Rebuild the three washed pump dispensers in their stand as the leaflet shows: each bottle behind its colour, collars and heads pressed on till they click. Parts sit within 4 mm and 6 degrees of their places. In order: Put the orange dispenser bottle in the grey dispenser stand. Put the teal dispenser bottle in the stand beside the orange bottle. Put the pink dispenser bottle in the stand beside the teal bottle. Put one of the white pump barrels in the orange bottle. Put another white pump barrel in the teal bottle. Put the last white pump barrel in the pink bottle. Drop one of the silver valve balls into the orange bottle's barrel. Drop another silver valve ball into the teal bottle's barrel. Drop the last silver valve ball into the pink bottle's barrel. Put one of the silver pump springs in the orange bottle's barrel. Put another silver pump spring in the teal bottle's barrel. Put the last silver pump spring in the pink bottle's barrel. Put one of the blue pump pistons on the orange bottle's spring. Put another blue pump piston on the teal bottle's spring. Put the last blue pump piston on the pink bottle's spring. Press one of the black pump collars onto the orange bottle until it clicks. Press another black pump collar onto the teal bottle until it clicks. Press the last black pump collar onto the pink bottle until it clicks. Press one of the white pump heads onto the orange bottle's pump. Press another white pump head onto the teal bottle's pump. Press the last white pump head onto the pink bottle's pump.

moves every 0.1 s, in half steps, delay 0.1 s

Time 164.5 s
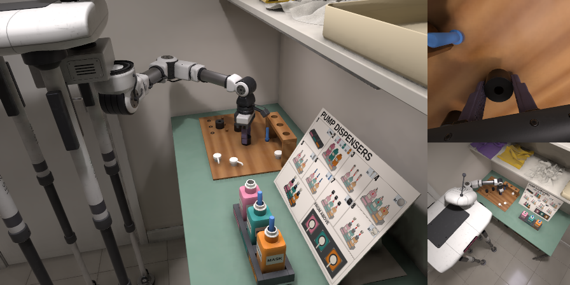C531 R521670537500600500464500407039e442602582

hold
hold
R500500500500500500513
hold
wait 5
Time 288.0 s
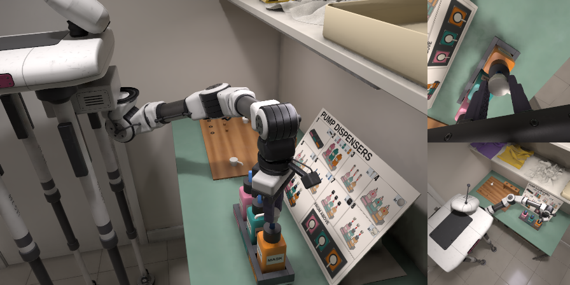C531 R522628384500600500442500418030e496594468

hold
hold
hold
hold
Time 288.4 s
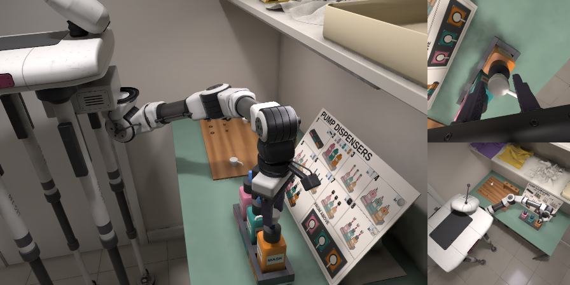C531 R522629384500600500442500418044e496594468

R500496500
R496480501
R488462505
R476458524
R467470546500500500504
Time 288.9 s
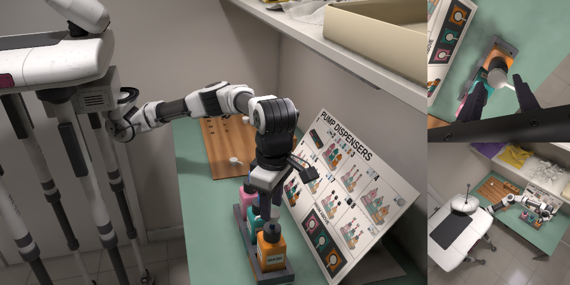C531 R521624385500600500442500418044e495592468

R454488571e520498585
R445502588e522506602
R443512598e517510611
R447514602e510510610
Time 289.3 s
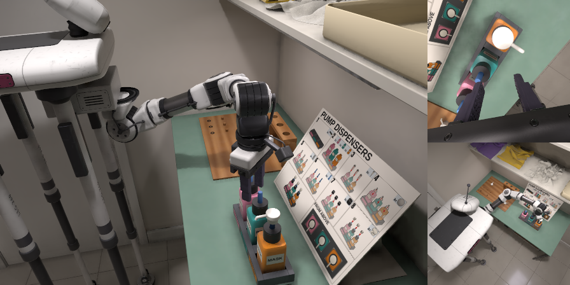C531 R511622400501600500442500418048e499591483

R454520604
R464524606e493502614
R473530608e480492618
R480534609e474498618
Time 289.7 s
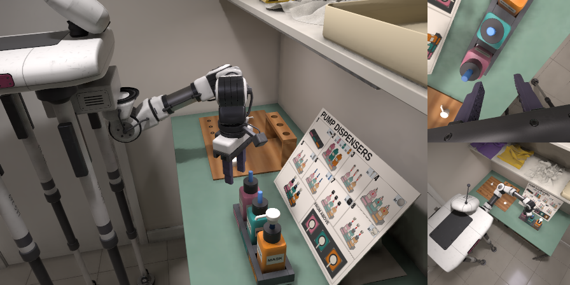C531 R503626421501600500442501418048e499592506

R486538610e476522611
R493540609
R500542608e459520607
R503542608e445506609
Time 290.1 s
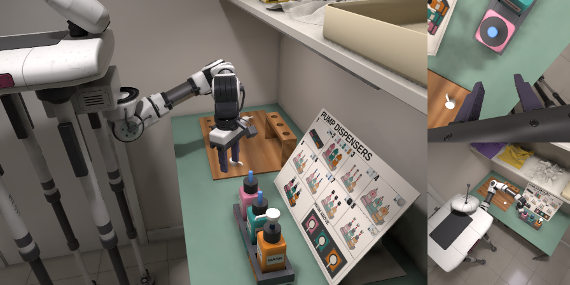C531 R501634443501600500442500418048e494595529

R505542606e443512600
R506544605
R509546605
R509546605
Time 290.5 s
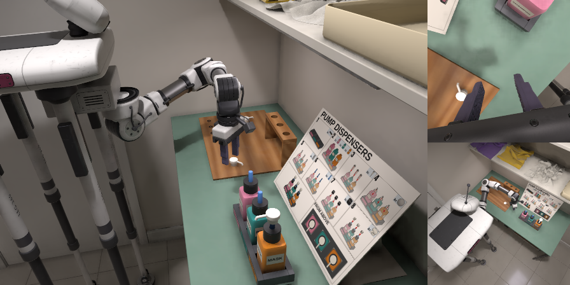C531 R502643465501600500442500418048e483599550

R510544604500500500500
R510544604
R509546602e418514564
R508546598e418506555
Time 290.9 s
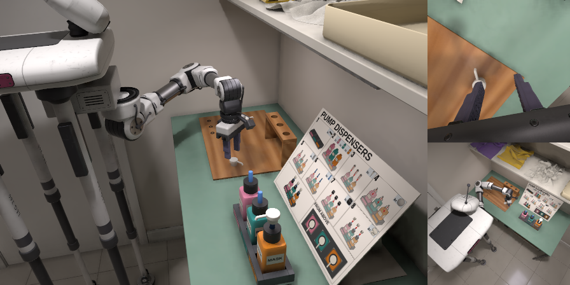C531 R505652486500600500442500418048e469608566

R505546574e439514539
R505542544
R503528519
hold
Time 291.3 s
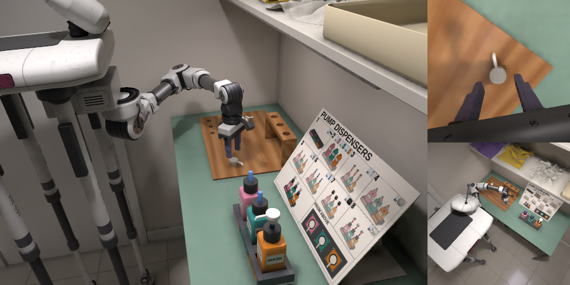C531 R506661499500600500442500418048e457611575

hold
hold
R499514499
R499526499
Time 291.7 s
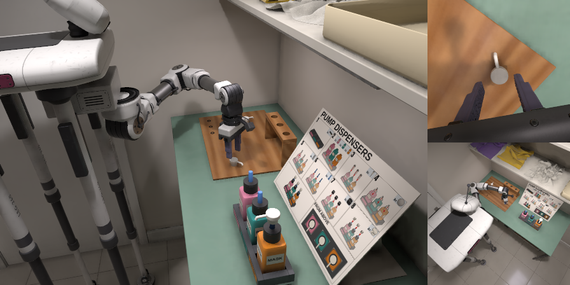C531 R506661499500600500442500418048e456611575

R499530499
R499526499
R499526499
R500524500
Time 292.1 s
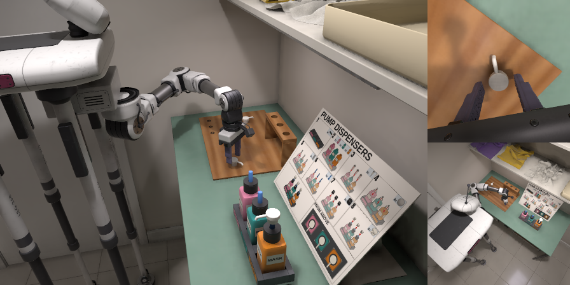C531 R506667499500600500442500418048e456614575

R500516500
hold
hold
R500500500500500500472
hold
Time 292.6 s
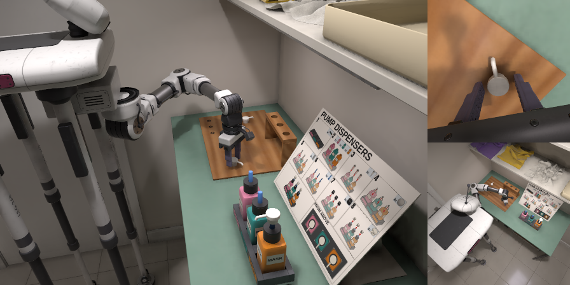C531 R506670499500600500442500418048e456615576

hold
hold
hold
hold
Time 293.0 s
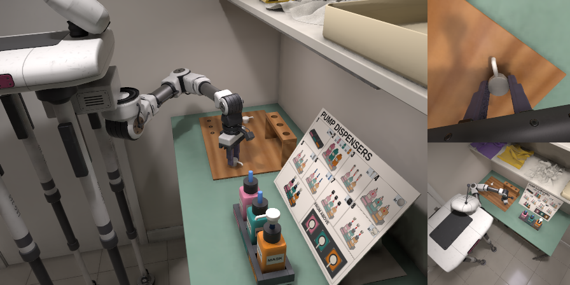C531 R506670499500600500442500418030e456615576

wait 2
R501474499500502500500
R500446494500506500500
R502424482500514500500
R506418465500526500500
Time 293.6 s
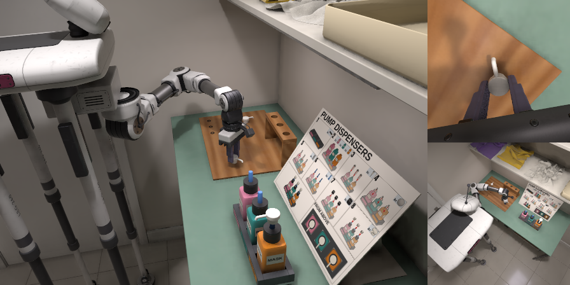C531 R506665499500600500441500419030e457613575

R508416447500540500500
R509420432500550500500
R512428421500558500500e558442445
R514436414500564500500e560444438
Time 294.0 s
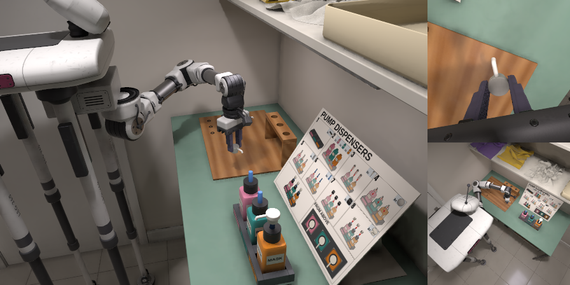C531 R507648489501600500423501437030e465605569

R514444412500566500500e563460432
R512450411499566501500
R513454413499566501500
R512458411500566500500
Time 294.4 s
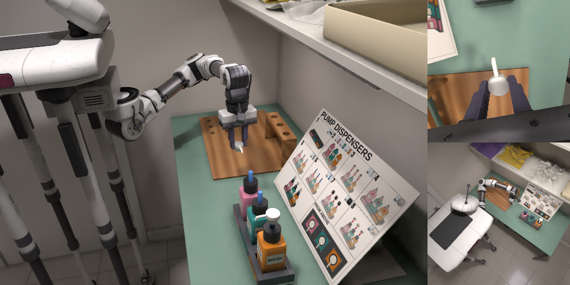C531 R509636471500600500402500478030e478596555

R513460410500566500500
R514462412499568499500
R513464413499568499500
R513468413499566499500e533476414
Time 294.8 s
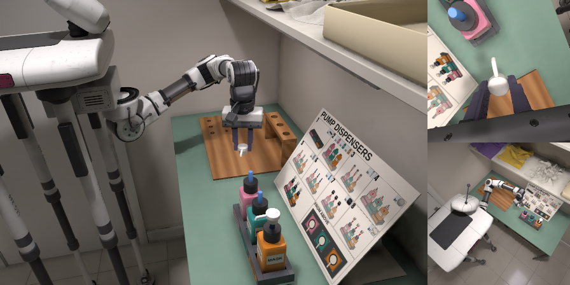C531 R512627453499600500403500525030e489594538

R513472410500566500500e523466415
R514476412500566500500
R513480413499566499500
R513486413499566499500
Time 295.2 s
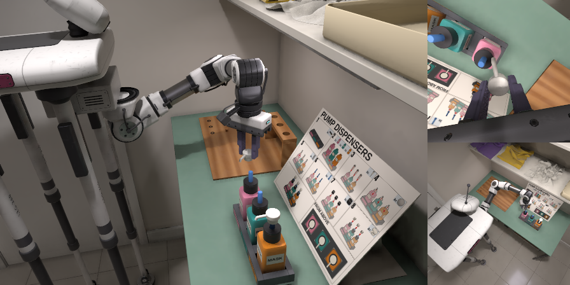C531 R514621435499600500425499566030e495589520

R512492411499566499500
R511498414500564497500
R511512431499552499500
R508522452500536500500
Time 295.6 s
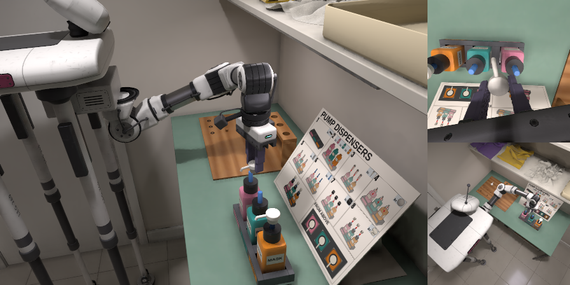C531 R516619417500600500463500593030e499590502

R504518478500520500500
hold
R500500500
hold
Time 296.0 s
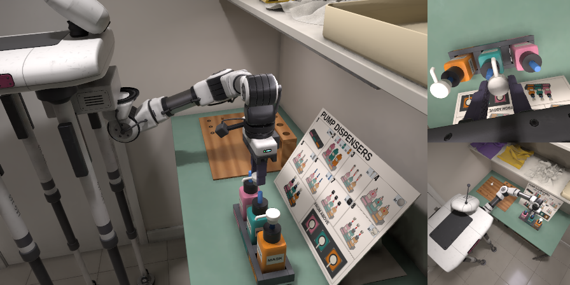C531 R517622411500600500480500598030e500593495

R501502499
R502504485
R503508473
R504514475
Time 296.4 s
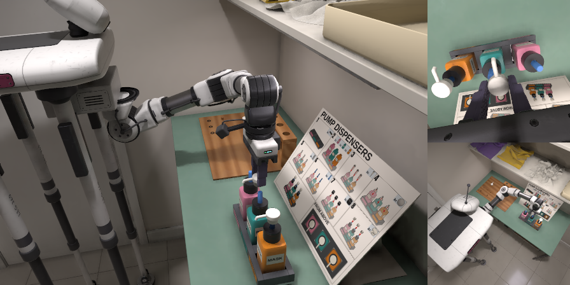C531 R518623409499600500480500598030e500593494

R504516486
R500516494
R499514499
R500510500
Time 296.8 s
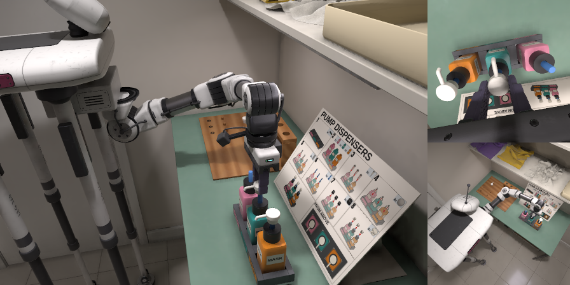C531 R518626406500600500480500598030e500594491

hold
hold
hold
R500512500
R499524501
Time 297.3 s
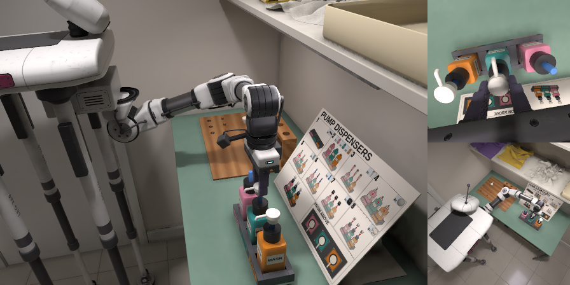C531 R518627406500600500480500598030e501595492

R499528501
R500528500
R501528499
hold
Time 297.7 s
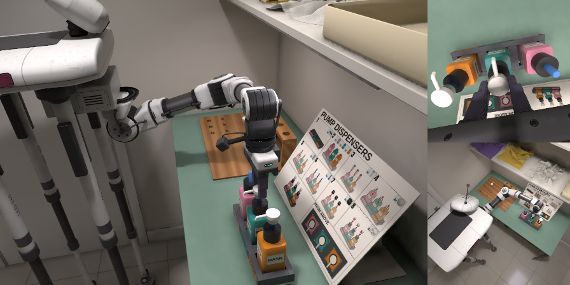C531 R518629406500600499479501598030e501596493

hold
R503516500
R503504500
R503492500
R500480500
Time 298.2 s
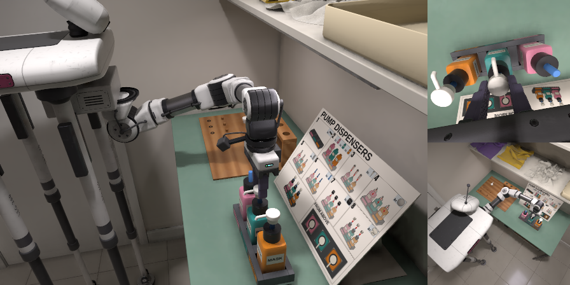C531 R518629406499600500479500598030e501596492

R497474500
R500478500
hold
R500496500
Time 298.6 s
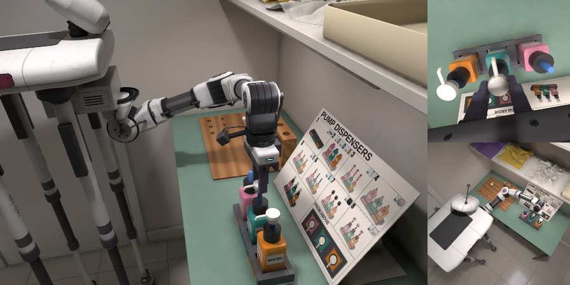C531 R518625406500600500480500598030e500593491

hold
hold
hold
hold
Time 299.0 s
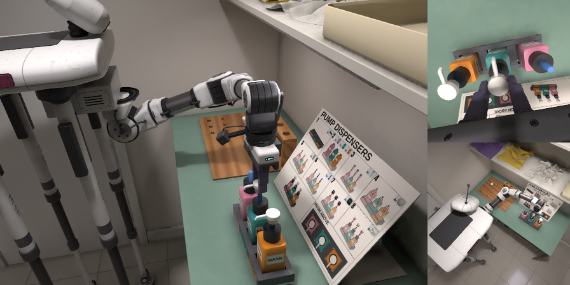C531 R518624406500600500480500598030e500593491

R500512500
R500524500
R501526501
R500516500500500500514
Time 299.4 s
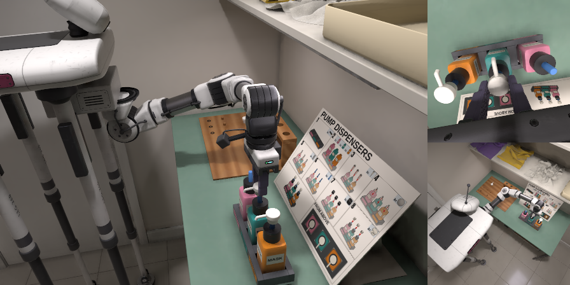C531 R518627406500600500479500598030e501594492

hold
hold
hold
R500498500
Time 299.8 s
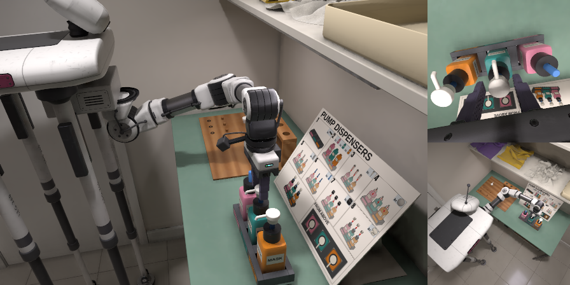C531 R518629406500600500479500598044e501595492

R497480503
R492460510
R493458534
R496470561500498500504
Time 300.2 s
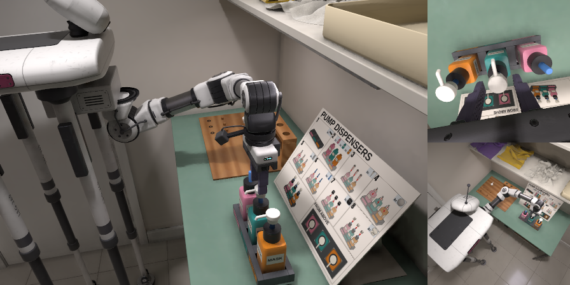C531 R517624407500600500480500598044e500593492

R501490591500496500500e490486590
R503504608500494500500e482482611
R505510619500494500500e477492618
R505510619499494501500
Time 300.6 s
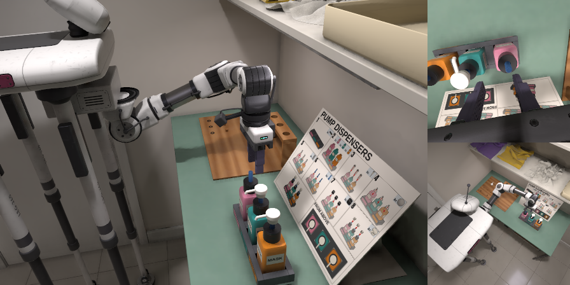C531 R517622426501600500477500597044e498590508

R505512619500496503500
R504512618501496501500
R504514618501496501500e448492601
R504514618501494501500e440488598
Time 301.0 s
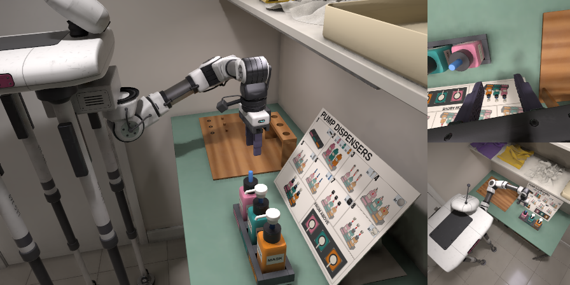C531 R518624450500600499474501596048e493593531

R505514619501494501500e440502592
R505518616500494500500
R505520616e435510580
R503522616500496500500e425498576
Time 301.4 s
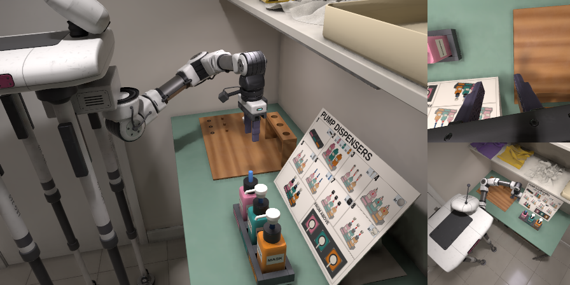C531 R520628477500600499470501595048e477594555

R503522616501494501500e427504569
R504524615501494501500
R504528615501494501500e431512555
R504530615501496499500e423496549
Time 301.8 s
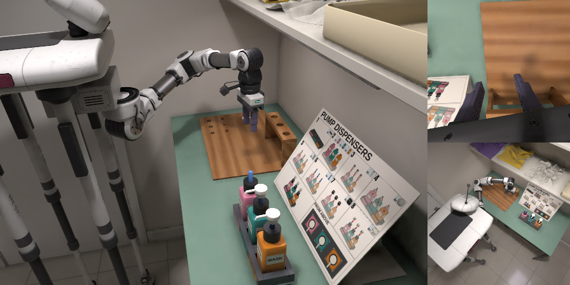C531 R521633498499600499467501594048e466595565

R504530615501496499500e427506544
R504532615500496500500e436520539
R504534615500494500500e443530535
R503534613501494499500
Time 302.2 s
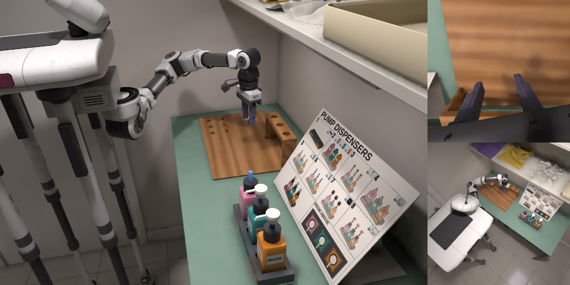C531 R522639521500600499464501593048e452597574

R503534613503494500500
R503534613501496501500
R503534613500496500500
R503534613501496499500
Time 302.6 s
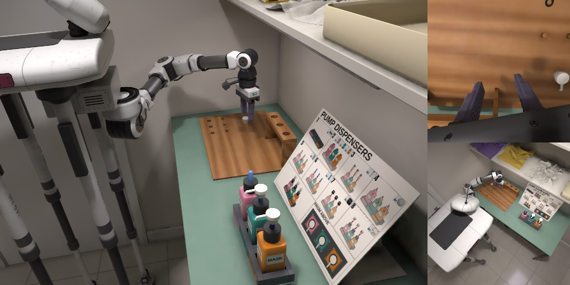C531 R523646545499600499460500592048e442604580

R503534613501494499500
R503534613500494500500
R504536612500494500500
R502538606
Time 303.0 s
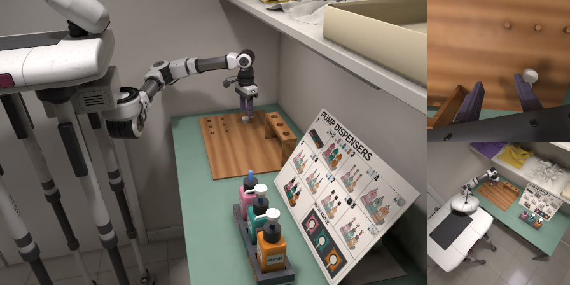C531 R524654571500600499457501590048e435610583

R502540579503496500500
R502538550
R503526521
hold
